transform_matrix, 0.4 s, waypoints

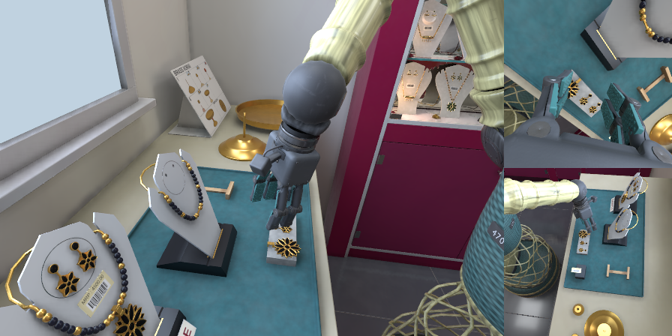R 629 19 131, 19 -10 -98, 53 -83 19, 60. Base. Camera 624 441 457, 9 -86 -50, -99 -13 4
matrix: 0.828 0.526 0.194 0.629 0.550 -0.829 -0.101 0.019 0.108 0.190 -0.976 0.131; gripper: 0.060
base: 0.000 0.000 0.000

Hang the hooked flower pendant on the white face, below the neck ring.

matrix: 0.985 0.162 0.050 0.596 0.164 -0.985 -0.044 0.014 0.042 0.051 -0.998 0.091
